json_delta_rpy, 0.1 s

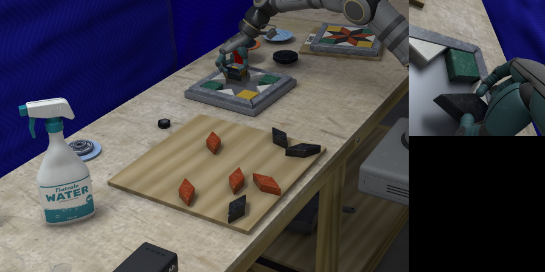R 626 12 47, -2 3 -100, 73 69 1, 17, tips 15 18 91, 15 58 92, 5 37 53. Base. Camera -273 1466 802, 50 -72 -49, -83 -55 -4

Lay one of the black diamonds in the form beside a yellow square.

{"arm": {"position": {"x": 1.0, "y": -0.3, "z": -3.0}, "grip": 0.03}}
